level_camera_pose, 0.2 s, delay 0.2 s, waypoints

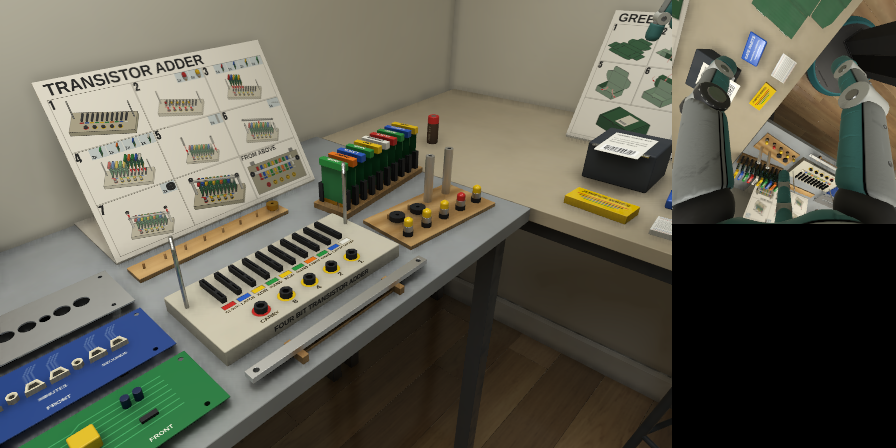R 509 127 689, 0 100 0, -89 0 -45, 158, tips 0 -90 147, 85 -28 147, 53 73 147, -53 73 147, -85 -28 147. Base. Camera 441, -2 50 86, 100 4 0
R627532422500600500411500455158t500500500i500500500m500500500r500500500l500500500 B500500500

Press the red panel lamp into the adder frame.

R627532424500600500411500455158 B575496593
